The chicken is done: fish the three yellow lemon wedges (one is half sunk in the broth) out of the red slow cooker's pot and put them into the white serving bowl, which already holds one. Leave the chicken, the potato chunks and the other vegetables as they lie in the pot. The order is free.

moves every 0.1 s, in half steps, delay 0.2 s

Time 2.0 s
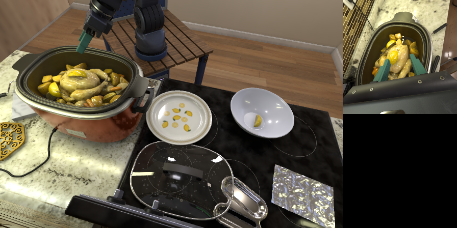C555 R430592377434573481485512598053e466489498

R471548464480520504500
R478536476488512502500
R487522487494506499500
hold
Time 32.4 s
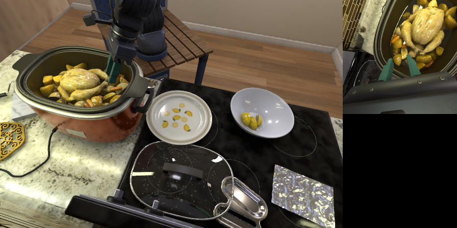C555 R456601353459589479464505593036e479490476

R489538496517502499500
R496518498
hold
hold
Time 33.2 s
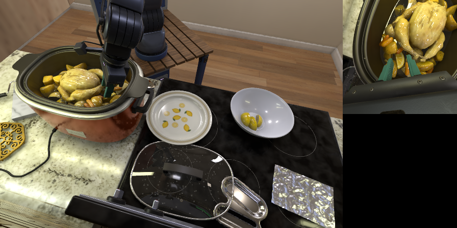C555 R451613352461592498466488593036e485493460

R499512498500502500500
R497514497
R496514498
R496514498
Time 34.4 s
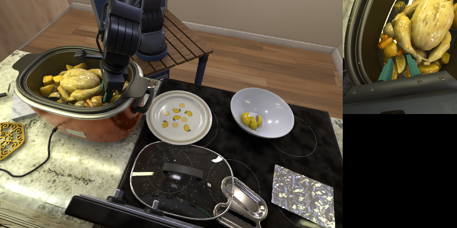C555 R450619352461592498467488594036e486494456

R493512498
R495510497
R495512497
hold
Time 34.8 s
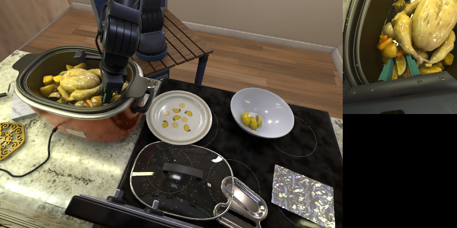C555 R449620352462592495467491594036e485494456

hold
hold
hold
hold
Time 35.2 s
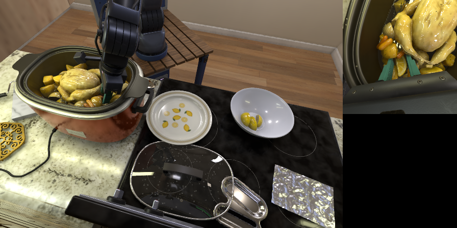C555 R449621351462592495467492594035e485494456

R499508498502500499497
hold
hold
hold
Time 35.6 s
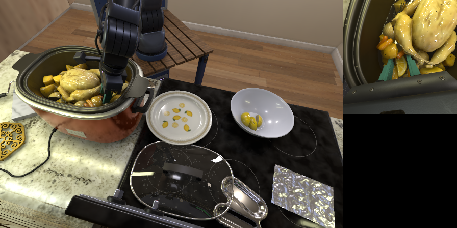C555 R449621351462592495467492594035e485494456

hold
R499504498500500500497
hold
R500500500500500500497
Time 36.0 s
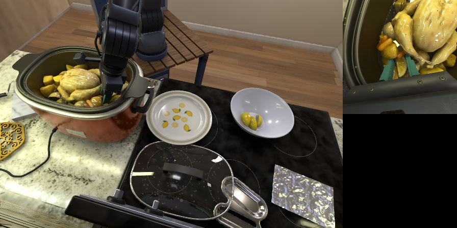C555 R448622351462592495467492594029e485495455

hold
hold
R500498500
R504488502500500500497
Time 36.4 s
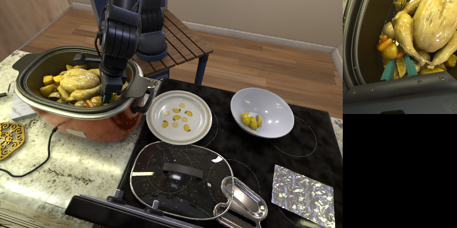C555 R448622351462592495467492594028e486495455

R510476502
R513466503
R511460501496500501500
R510448500488500502500
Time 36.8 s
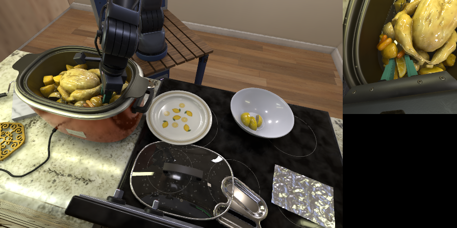C555 R449620351462592495467491594027e485494457

R507434499481500502500
R504424499475500505500
R500426500475500505500
R500446500480500504500
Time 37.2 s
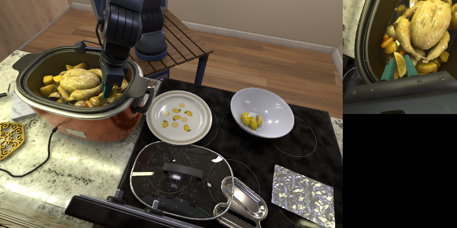C555 R451613351461592491467496594027e483492463

hold
hold
hold
hold
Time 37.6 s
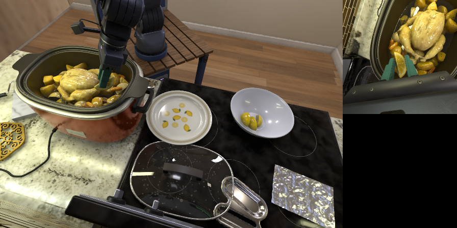C555 R451603351459589480467506594027e480490473

R520472496490496503500
R544446490478490505500
R579428480469484507500
R604430469466478509500
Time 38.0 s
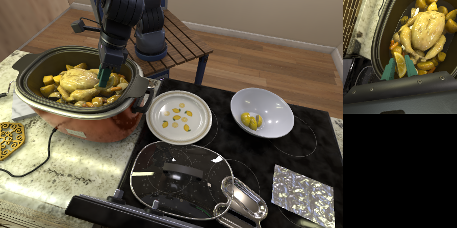C555 R451602351459589478467508594027e480490474

R625448460466476509500
R635466457468474511500
R644480455472472510500
R646488458478472511500
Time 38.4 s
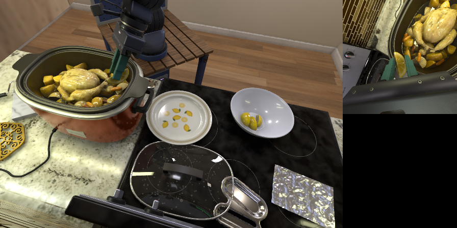C555 R469590346458580456455524586027e478489483

R647494462482472510500
R647498468485474510500
R649502474489474512500
R650502481492474512500
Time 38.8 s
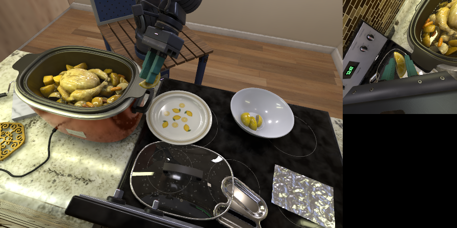C555 R490588340461571442442531576027e481489481

R649504487496474511500
R650506494499474511500
R648512501502476512500
R650516507503476513500e558512470
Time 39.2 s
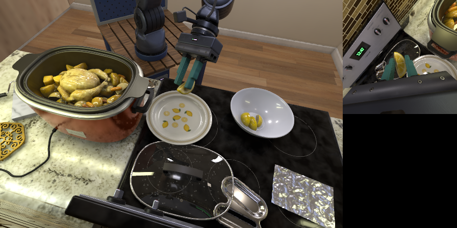C555 R514589336466566433430530565027e487490475

R646524515506476513500
R646530521507474515500
R641538530507474515500
R637544538507474515500
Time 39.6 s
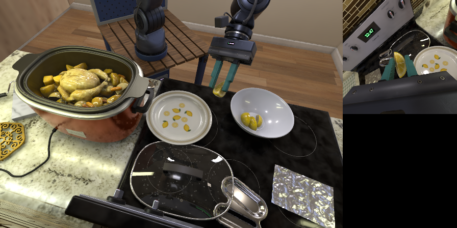C555 R539591336471565429420523555027e496492470

R630552546508476516500
R624562548508476516500
R621572544507478515500
R616584535507482512500
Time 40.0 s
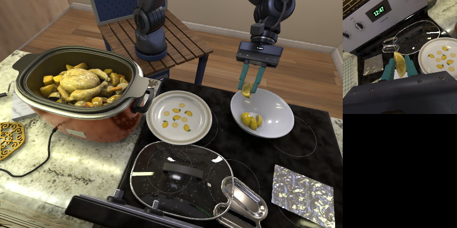C555 R564599343476565428410512542027e509496465

R606594519506488508500
R596600504
R577590494503496500500
R557576487502498499500
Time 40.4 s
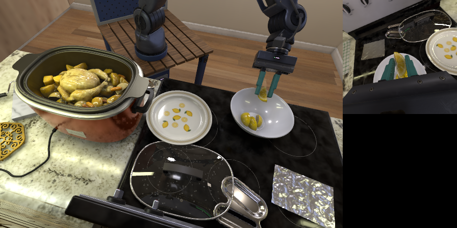C555 R583613348478567429406504533027e523502458

R532548489500500497500
hold
R506506498
hold
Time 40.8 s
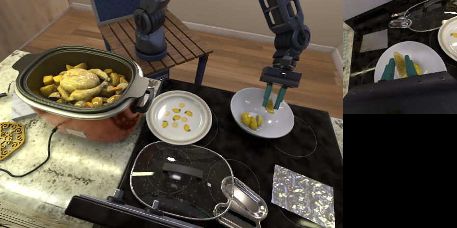C555 R592625347479567429406504533027e530507453

hold
R500500500
R499514496
R497536490
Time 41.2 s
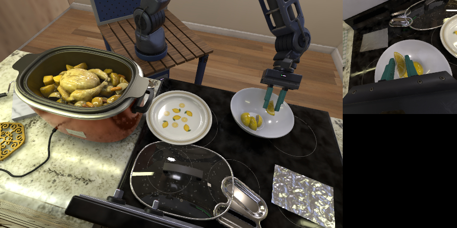C555 R593625346479567429406505533027e531508453

R495562481
R495578475
R495580475
R497574477
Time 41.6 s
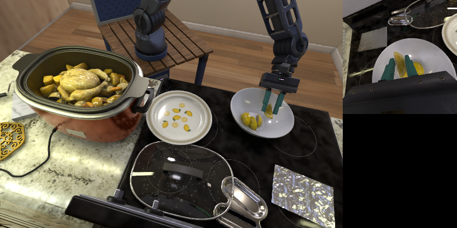C555 R592630345479567429406505533027e534509451

R496560483
R497548484
R498532491500500500516
R501518494
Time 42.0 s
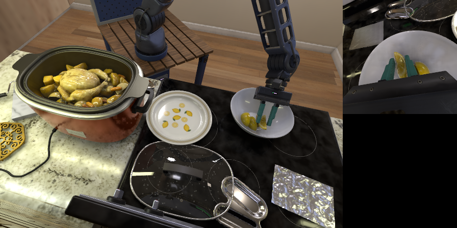C555 R591644341479567429406505533027e541516444

hold
R500502500
hold
hold
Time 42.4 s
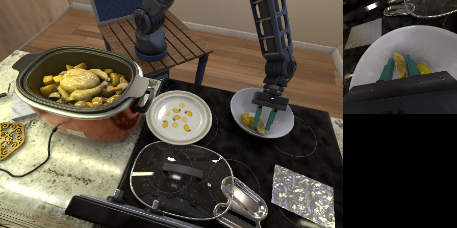C555 R591647340479567429406505533043e542517444

hold
hold
R502470509
R504436520
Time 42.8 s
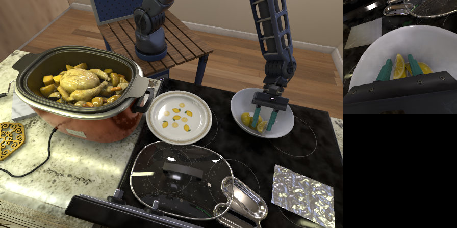C555 R591647340479567429406505533043e542517444

R504400533
R500382541
R489378550501498502500
R477380560503496503500
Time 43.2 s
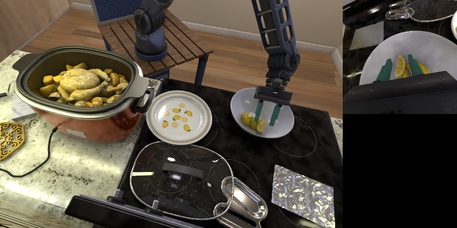C555 R592636343479567429406505533043e535511449

R463390569502494506500
R454402571501494507500
R455424562501496507500
R462442549501496504500
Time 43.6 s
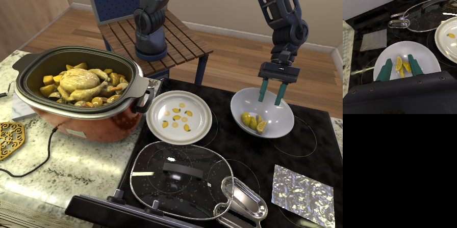C555 R589619351480568429405504531043e525503457

R476466530501498504500
hold
hold
R498498501
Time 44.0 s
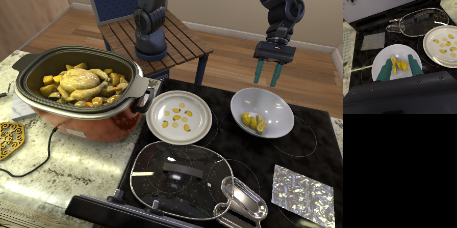C555 R582608360479567429404501528043e514497466

hold
hold
hold
hold
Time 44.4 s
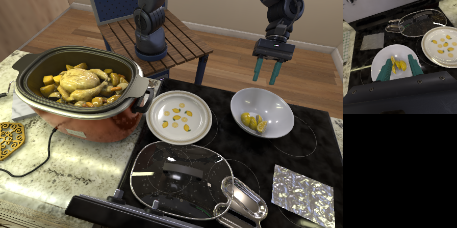C555 R582607361479567429404500528043e513497467

hold
hold
hold
hold
